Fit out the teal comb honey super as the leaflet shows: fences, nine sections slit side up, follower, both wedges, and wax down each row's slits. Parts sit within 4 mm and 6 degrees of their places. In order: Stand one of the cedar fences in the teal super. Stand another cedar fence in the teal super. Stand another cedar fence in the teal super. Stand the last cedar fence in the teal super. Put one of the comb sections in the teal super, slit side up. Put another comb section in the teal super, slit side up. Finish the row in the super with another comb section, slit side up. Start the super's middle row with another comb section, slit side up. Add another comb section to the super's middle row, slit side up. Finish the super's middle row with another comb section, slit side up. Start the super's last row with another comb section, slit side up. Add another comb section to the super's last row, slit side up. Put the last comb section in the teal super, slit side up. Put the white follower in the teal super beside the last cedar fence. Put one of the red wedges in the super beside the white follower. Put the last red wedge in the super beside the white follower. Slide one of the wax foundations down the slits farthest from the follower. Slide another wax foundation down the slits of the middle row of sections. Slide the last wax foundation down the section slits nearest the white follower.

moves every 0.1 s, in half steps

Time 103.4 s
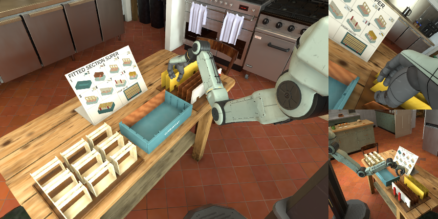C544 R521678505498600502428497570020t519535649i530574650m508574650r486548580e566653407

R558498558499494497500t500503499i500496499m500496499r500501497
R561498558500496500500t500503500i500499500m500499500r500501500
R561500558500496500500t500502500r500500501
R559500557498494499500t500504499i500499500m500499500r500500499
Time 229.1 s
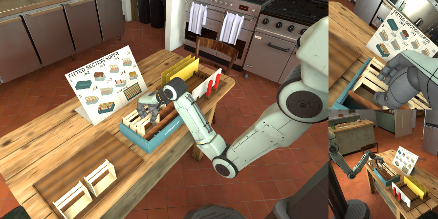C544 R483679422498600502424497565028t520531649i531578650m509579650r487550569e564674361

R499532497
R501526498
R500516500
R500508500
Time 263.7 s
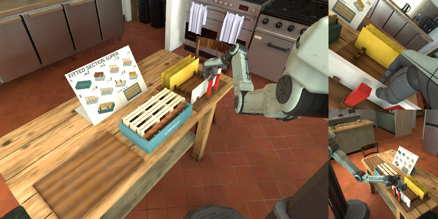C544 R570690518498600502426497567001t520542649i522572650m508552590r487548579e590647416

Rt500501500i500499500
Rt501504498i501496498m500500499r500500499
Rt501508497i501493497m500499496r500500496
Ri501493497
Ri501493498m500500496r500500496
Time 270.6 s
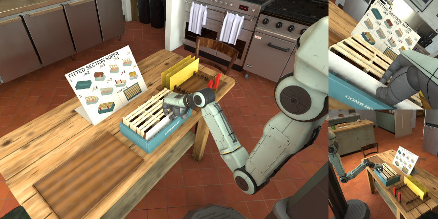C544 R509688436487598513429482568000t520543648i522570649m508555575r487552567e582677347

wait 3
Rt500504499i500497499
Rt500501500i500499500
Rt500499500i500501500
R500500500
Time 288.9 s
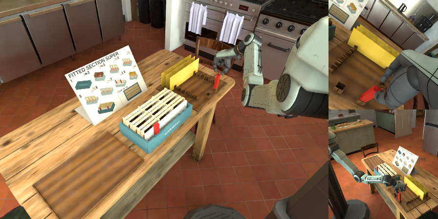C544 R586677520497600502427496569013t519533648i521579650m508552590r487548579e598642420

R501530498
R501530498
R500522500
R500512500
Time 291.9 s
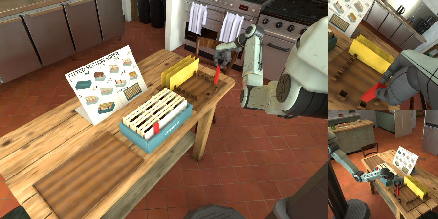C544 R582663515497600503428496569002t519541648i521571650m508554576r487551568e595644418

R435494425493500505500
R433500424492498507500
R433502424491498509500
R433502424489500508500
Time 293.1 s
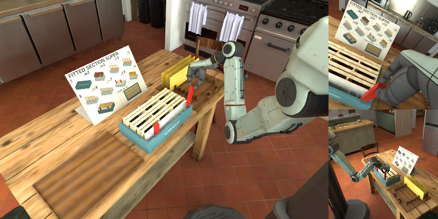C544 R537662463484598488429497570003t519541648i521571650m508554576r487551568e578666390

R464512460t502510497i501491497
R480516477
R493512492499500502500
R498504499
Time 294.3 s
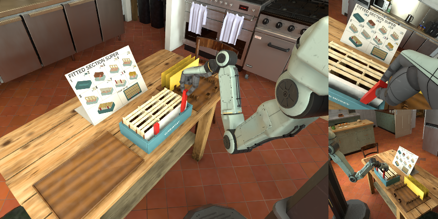C544 R530667458481598490427493568002t520541648i521571650m508554576r487551568e577669382

R502508501
R504504502
R503502504
R501502503503500499500
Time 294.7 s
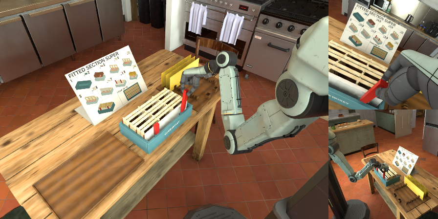C544 R530668459481598490427493568002t520541648i521571650m508554576r487551568e577669382

R494504495507500495500
R488504485512500490500
R482506478515500488500
R481508479515500488500
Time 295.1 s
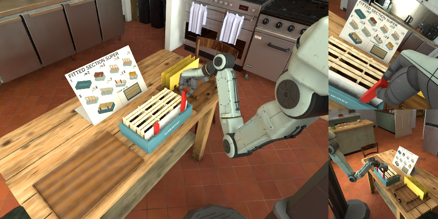C544 R529668457486599496427492568002t520541648i521571650m508554576r487551568e576671378

R486512484513500488500
R490512488508500493500
R494508495504500496500
hold
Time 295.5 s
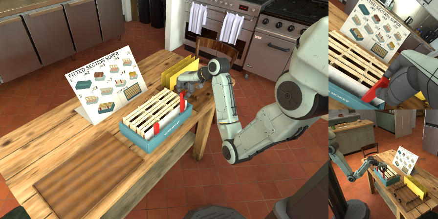C544 R526670454493600504426492567002t520541648i521571650m508554576r487551568e575672373

hold
R500500500
R500502500
R500514500501500503500
R502528501500498504500
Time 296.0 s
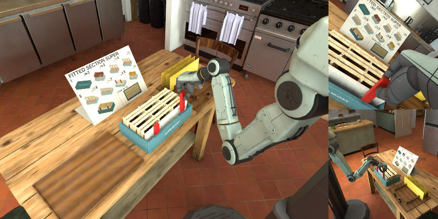C544 R526671454493600505426491567002t520542648i521571650m508554576r487551568e575673372

R502546501500498504500
R502560501500498504500
R503568499498498504500t500508498i502490497m500499500
R502544501500498504500
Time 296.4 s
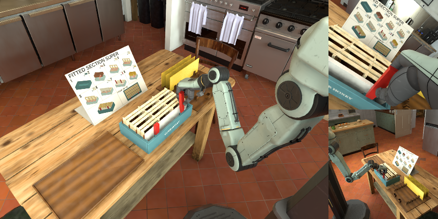C544 R526681454489599504425489566002t520541648i521571650m508554576r487551568e577674366

R502526501
R500518500
hold
hold
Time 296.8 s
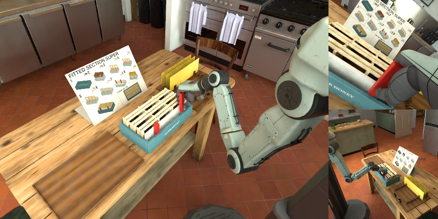C544 R527685455488599504425488565002t520541648i522571650m508554576r487551568e578675364

R500504500
hold
Rt502507498i501493498
Rt500502499i500498499
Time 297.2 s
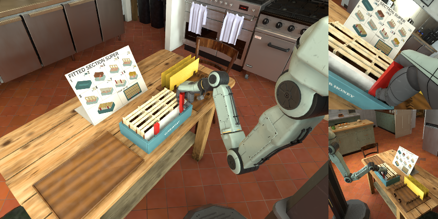C544 R527685454488599505425488565003t520540648i522571650m508554576r487551568e578675364

Rt500499500i500501500
hold
Rt500499500i500501500
Ri500501500
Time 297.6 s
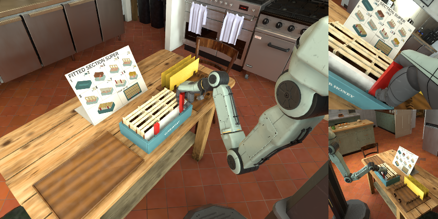C544 R527685455488599505425488565005t520538648i522572650m508554576r487551568e578675364

Rt500497500i500503500
Rt500496500i499504500
Rt500497500i499504500m500500502r500499503
Rt500499500m500496505r500499506
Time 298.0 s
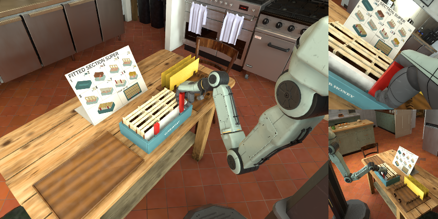C544 R527685455488599505425488565011t519535648i521576650m508554576r487551568e578675364

Rm500499508r500497508
Rm500500505r500498508
Rm500500503
Rm500501504r500500503
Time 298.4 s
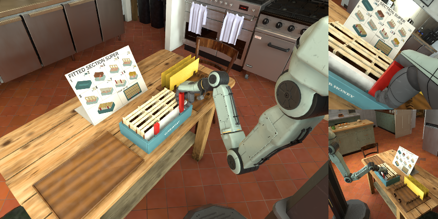C544 R527685455488599505425488565011t519535648i521577650m508552583r487548578e578675364

Rm500502504
Rt500501500i500498500m500501506r500500501
R499500497t500504500i500495500
R500500496
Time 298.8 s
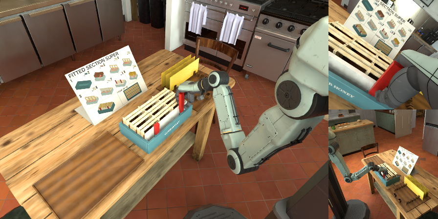C544 R526685454488599505425488565009t519536648i521575650m508553589r487548579e578675364

Rt500504500i500495500
Rt500504500i501495500
hold
Rt500502499i500497499m500500499
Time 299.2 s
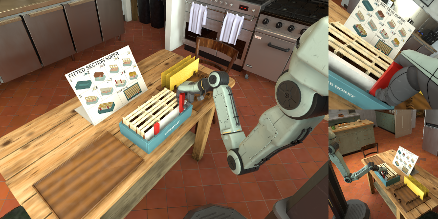C544 R527685454488599505425488565004t519539649i521571651m508553590r487548579e578675363

Rt501506498i501493497m500500497r500500498
R500496500t501509497i501490496m500499496r500500496
R500492500i501491497m500500496
R506490496502500505500t501510497m500500496r500500496
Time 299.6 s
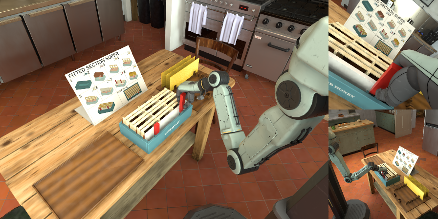C544 R527685454488599505425488565002t519539648i522570650m508552587r487548577e578675364

R512492495504502509500m500500496r500500497
R514496494504502511500m500500496r500500497
R514498494504500511500m500500496r500501497
R509500496503500508500
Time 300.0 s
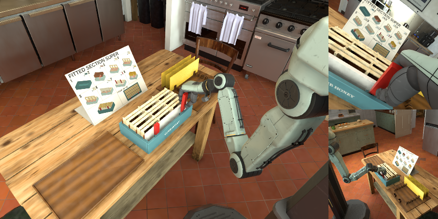C544 R529683453482598507427482566002t519540648i521570650m508553582r487548573e580676359

R505502498t502509498m500500496r500501497
hold
Rm500501497r500501497
hold
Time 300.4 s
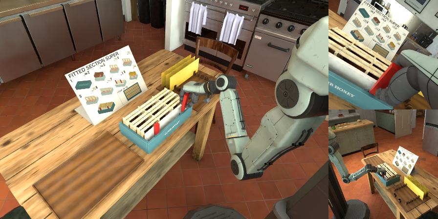C544 R530683453479598508427479565002t519540648i521570650m508553577r487550569e581676358

hold
R499500502493502496500r500502499
R498500504486502493500
R496502507484502492500
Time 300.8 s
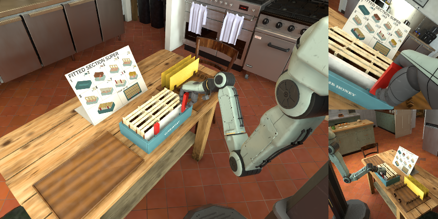C544 R530683453483598502427486567003t520540648i521570650m508554576r487552567e580675362

R497504505486500493500
R499504502491500495500
R502502501
R500504500
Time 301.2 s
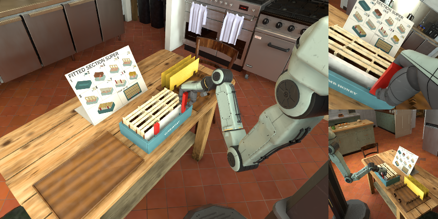C544 R529684453485599496427492568003t520540648i521570650m508554576r487552567e579674366

R500506500
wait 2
Rt501507498i501494498
Rt500502499i500498499
Rt500499500i500501500
hold
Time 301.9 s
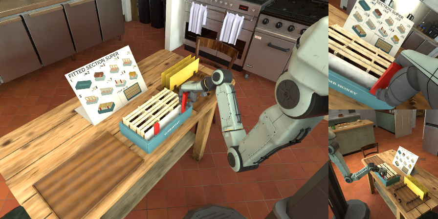C544 R529685453485599496427492568004t519539648i521571650m508554576r487552567e579674366

Rt500499500i500501500
Rt500499500
Rt500497500i499503500
Rt500497500
Ri499503500m500500502r500499502
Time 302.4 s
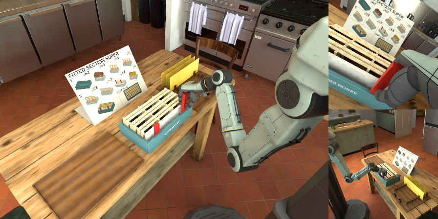C544 R529685453485599496427492568009t519536648i521574650m508554576r487552567e579674366

Ri500502500m500501505r500498506
Ri500502500m500500506
Rm499498508r500499506
Rm499498507r500499506
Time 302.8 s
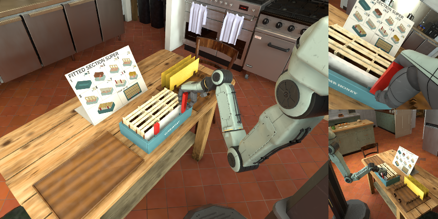C544 R529685453485599496427492568010t519535648i521577650m508553583r487550573e579674366

Rr500499506
Rm500500503r500499504
Rm500500502
R500494500
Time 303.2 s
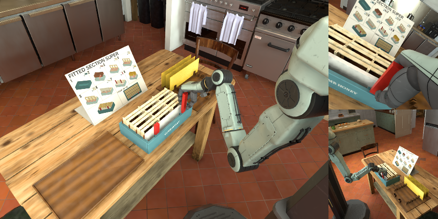C544 R529685453485599496427492568010t519535648i521577650m508552588r487549579e579674366

R500486500
R500476500m500501501
R500468500
R500460500
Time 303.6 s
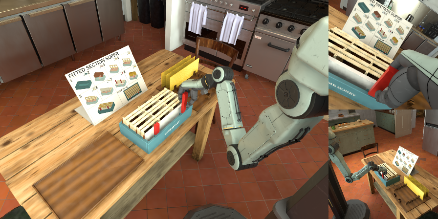C544 R529680453485599496427492568010t519535648i521577650m508552589r487549579e578674368

R500458500
R499458497502500496500
R496460496505500491500
R492466494505500487500
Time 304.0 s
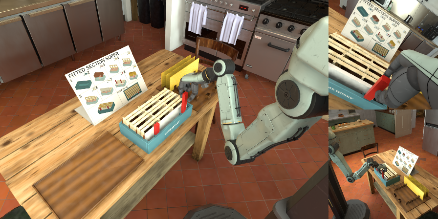C544 R529671453488599499427492568010t519535648i521577650m508553590r487549579e577672373

R492474494505500485500
R494482495505500489500
R497490496504500493500
R498494499
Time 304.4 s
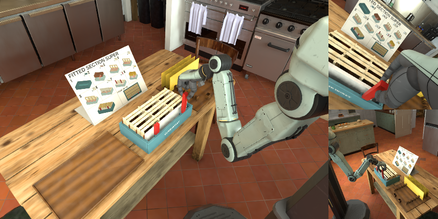C544 R528667452496600502427496568010t519535648i521577650m508553590r487549579e574672376

hold
hold
hold
Rt500503500i500497500
R502500501t500504500i500496500
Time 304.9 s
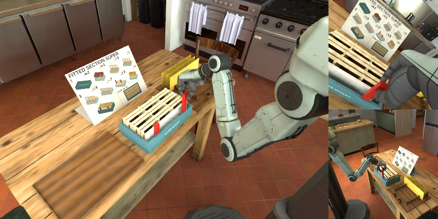C544 R528667452497600502427496568010t519536648i521576650m508553590r487549579e574671376

Ri500496500
Rt500503500i500495500
Rt500503500i500495500
Rt500501500i500499500
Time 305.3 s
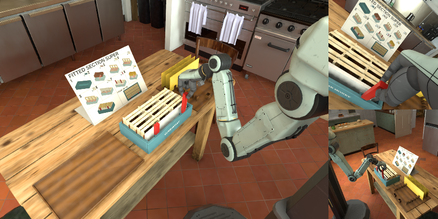C544 R528667452497600502427496568004t519539649i521572651m508553590r487549579e574671376

Rt500503499i500497499m500500499
Rt501506498i501494497m500500496r500500497
Rt501509497i502490496
Ri501491497m500500496r500500496
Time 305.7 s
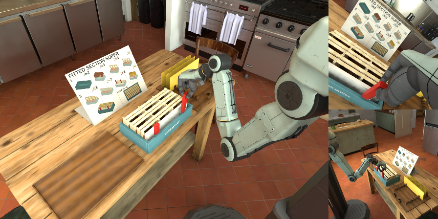C544 R528667452497600502427496568003t519540648i522570649m508553587r487549577e574671376

Rt501509498i501492498m500500496r500500497
Rm500500496r500500497
Rm500500496r500500497
Rm500500496r500501497
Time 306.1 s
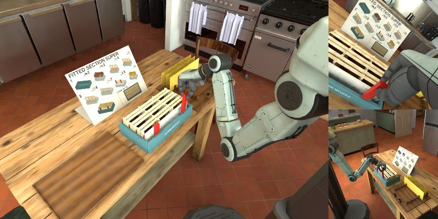C544 R528667452497600502427496568002t519540648i521570650m508553582r487549573e574671376

hold
R502498501m500500497r500501497
R502494501499500502500m500500497r500501497
R504492506496500504500
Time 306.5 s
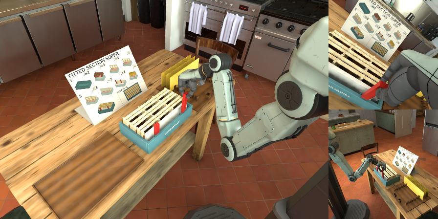C544 R529667452497600502427496568002t519540648i521571650m508553578r487550570e574671376

R506492514491500509500m500501498r500501498
R510492521487500513500
R512496522484500514500
R510498521487500512500
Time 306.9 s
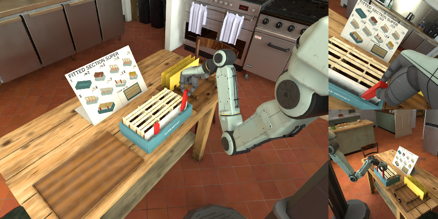C544 R530665455488599493427496568003t519540648i521571650m508554576r487551568e575669382

R507500517489500508500
R504500511493502505500
R503500504
hold
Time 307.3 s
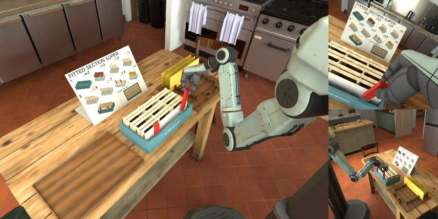C544 R531665458484598487428497569003t519540648i521571650m508554576r487551567e576668385

hold
hold
R496504500499498497500
R491508500500498496500
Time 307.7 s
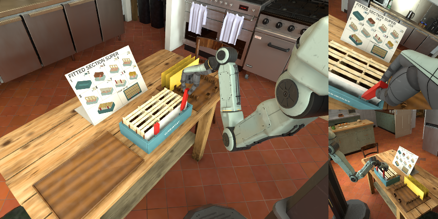C544 R531665458485598487427498569003t519540648i521571650m508554576r487551567e576668385

R492510503
R495510502
R497510501
R500510500
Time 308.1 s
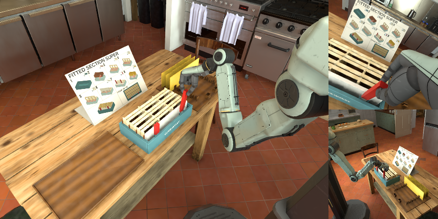C544 R529667458486598487427498569003t519540648i521571650m508554576r487551567e576668384

R502508501
R503502504
R504500504
R503500504501500498500
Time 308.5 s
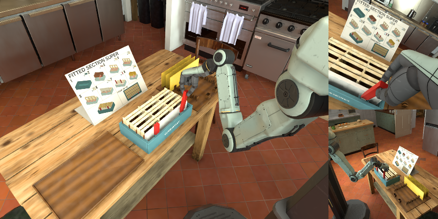C544 R530668459486598487427498569003t519540648i521571650m508554576r487551567e576669384

R496502494505500494500
R488502485512500490500
R481504479515500488500
R481506479515500488500
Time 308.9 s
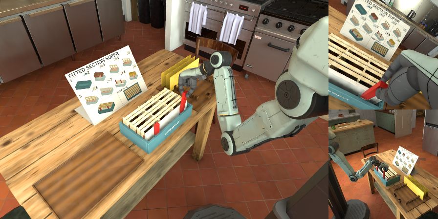C544 R528669456492600495427498568003t519540648i521571650m508554576r487551567e574670380

R485508481513498488500
R490508488509498491500
R495506493
hold
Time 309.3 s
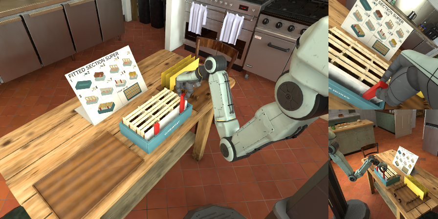C544 R526671454499600501426498568003t519540648i521571650m508554576r487551567e573671376

hold
hold
R499512502
R499528502502502501500
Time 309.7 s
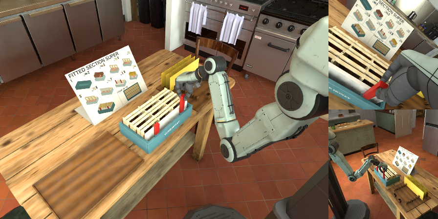C544 R526673454499600501427498568003t519540648i521571650m508554576r487551567e573672375

R500544500
R499554497502504501500
R498548499
R500534500
